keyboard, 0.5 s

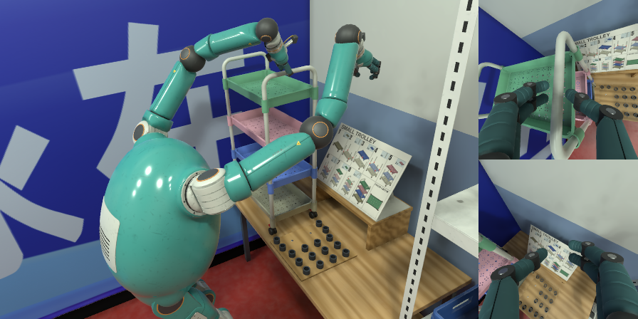R 403 344 1176, 44 66 61, 85 -9 -52, 32, tips 0 -25 145, 12 24 146, -12 24 147. L 145 332 1283, 31 72 62, 37 50 -78, 25, tips 0 19 144, 12 -22 146, -12 -23 147. Base. Camera 1660, -5 48 88, 99 10 0

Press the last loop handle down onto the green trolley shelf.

L> a27 r62 w43 z21 thumb 0 8 1 index 0 -6 0 middle 0 -5 0
